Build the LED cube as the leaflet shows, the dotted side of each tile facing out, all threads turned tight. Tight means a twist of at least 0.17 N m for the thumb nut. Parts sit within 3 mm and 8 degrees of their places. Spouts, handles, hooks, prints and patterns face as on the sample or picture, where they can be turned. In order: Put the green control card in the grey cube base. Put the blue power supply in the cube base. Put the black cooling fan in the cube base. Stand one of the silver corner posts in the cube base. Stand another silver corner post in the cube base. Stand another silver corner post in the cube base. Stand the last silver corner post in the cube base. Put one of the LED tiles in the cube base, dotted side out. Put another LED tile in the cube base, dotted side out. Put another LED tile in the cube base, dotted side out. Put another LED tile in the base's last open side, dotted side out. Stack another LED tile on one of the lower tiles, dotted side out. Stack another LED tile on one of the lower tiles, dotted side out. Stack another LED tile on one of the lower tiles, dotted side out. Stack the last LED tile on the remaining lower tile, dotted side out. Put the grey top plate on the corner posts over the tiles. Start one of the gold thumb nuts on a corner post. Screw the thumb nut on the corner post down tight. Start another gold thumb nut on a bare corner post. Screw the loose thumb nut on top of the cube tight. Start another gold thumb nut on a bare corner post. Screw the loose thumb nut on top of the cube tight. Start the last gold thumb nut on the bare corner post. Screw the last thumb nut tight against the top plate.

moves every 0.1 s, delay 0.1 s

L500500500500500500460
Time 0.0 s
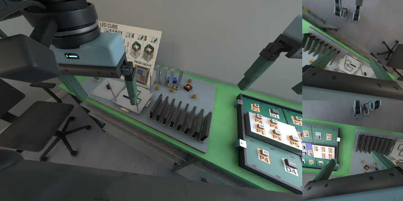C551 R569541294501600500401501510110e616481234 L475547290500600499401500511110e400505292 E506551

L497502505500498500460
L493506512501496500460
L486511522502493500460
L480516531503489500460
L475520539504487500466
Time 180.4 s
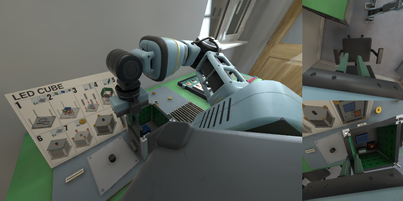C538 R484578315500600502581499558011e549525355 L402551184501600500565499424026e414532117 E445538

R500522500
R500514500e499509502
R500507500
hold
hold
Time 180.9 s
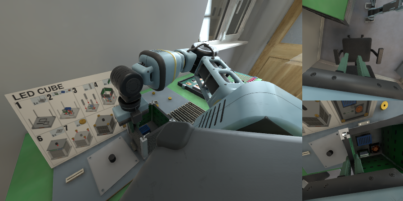C538 R484586315500600501581500558011e549528356 L402552184501600500565499424026e414532117 E445538

R500501500500500500517
hold
R500501500
hold
R500495500
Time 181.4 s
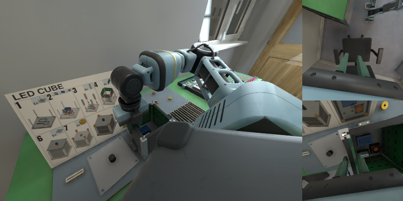C538 R484587315500600501581500558028e549528356 L402552184501600500565499424026e414532117 E445538

R500487500
R499475500
R498463498500499500500
R489465491500497500520
R475482480500493499500e465486495
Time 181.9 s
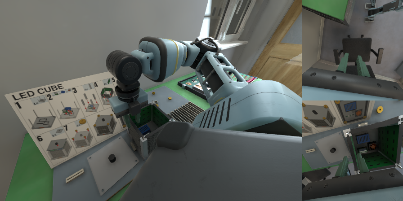C538 R482573314499600501580500560030e547521355 L402552184501600500565499424026e414532117 E445538

R470497477500492499500
R475503481500494500500
R486501489499496500500
R495501496
R499500500500500501500
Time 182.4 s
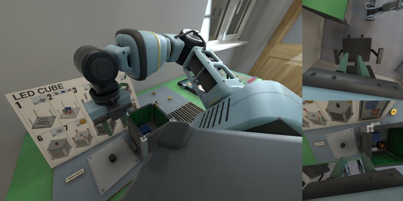C538 R472572306501600501574499567048e533518352 L402551184501600500565499424026e414532117 E445538

R500500500
R500500500500500500500
B501502500
B503509500
B507517499
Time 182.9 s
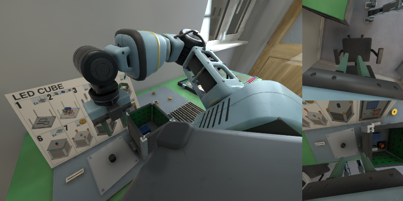C538 R472572306500600501574499567048e532518352 L402551183501600500565499424026e413532116 E445538

B509524499
B510526499
B509523499
B506516499
B503507499
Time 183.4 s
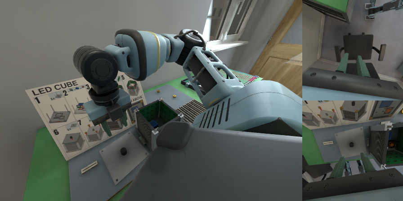C538 R472572306501600501574499567048e534518352 L402552184501600500565499424026e415532117 E445538

R502500501
hold
hold
hold
hold
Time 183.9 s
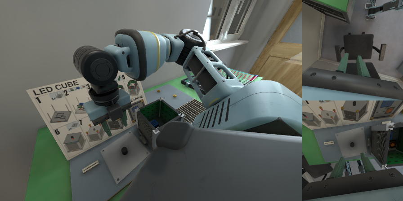C538 R472572306500600501574499567048e533518352 L402552184501600500565499424026e414532117 E445538

hold
hold
R500506500
R500514499
R500526499
R500535500
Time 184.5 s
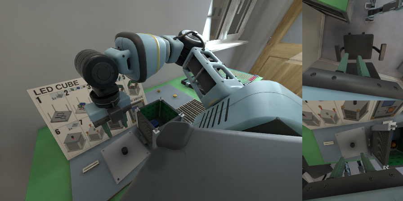C538 R472576306500600501574499567048e532520353 L402552184501600500565499424026e414532117 E445538

R500542500e495521505
R500545500e493523504
R500544500e493522503
R500539500
R500529500
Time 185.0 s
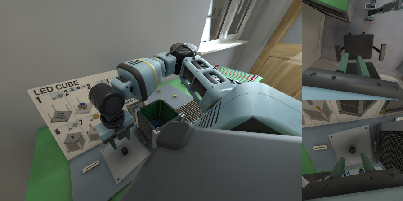C538 R472599306501600501574499567048e529531354 L402551184501600500565499424026e414532117 E445538

R500518500
R500509500
hold
hold
hold
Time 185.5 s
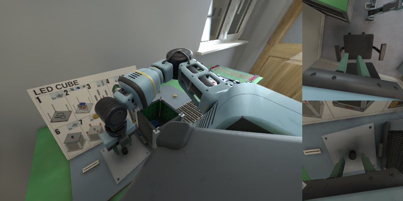C538 R472606306500600501574499567048e528533355 L402551184501600500565499424026e414532117 E445538

R500506500
R500514500500500501500
R499517500
R499515500e497510500
R500510499e499508501
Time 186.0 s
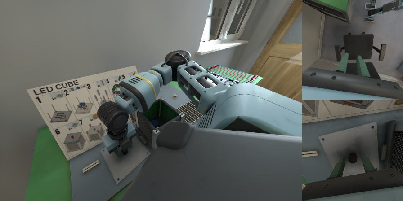C538 R472612306500600501574500567048e527536355 L402551184501600500565499424026e414532117 E445538

hold
hold
R500499500501500500460
R500500500501500500460
R500500500500500500460
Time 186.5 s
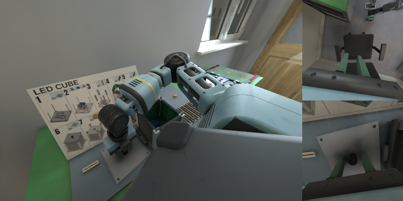C538 R472612305499600502574499567034e527537355 L402551183501600500565499424026e414532117 E445538

R500500500500500500466
hold
hold
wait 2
R500492500
R500481500
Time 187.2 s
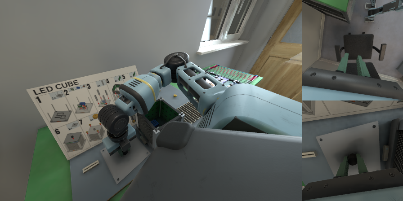C538 R472612305499600501574499567024e527536355 L402551183501600500565499424026e414532117 E445538

R500467500
R500455500e508481499
R500448500
R500446500
R500445500
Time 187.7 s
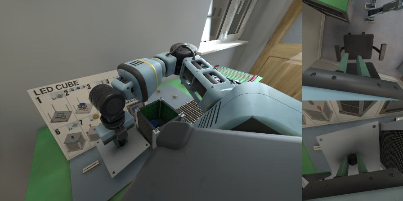C538 R472589306499600502574499567024e531525354 L402552184501600500565499424026e414532116 E445538

R501444500e508477495
R504445502e510479495
R509449507500501500500e516481496
R521461516500502500500e530491501
R534477525500503500500e543504505
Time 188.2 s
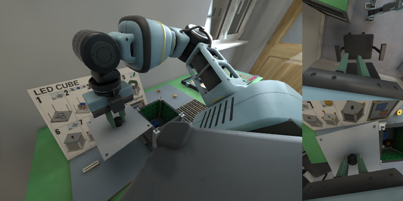C538 R477562309499600502575499566024e540515352 L402552184501600500565499424026e414532117 E445538

R541493531500503500500e552515507
R544503533500504500500e555523505
R544508533501504500500e555527501
R543510532501504500500
R541511530500504499500
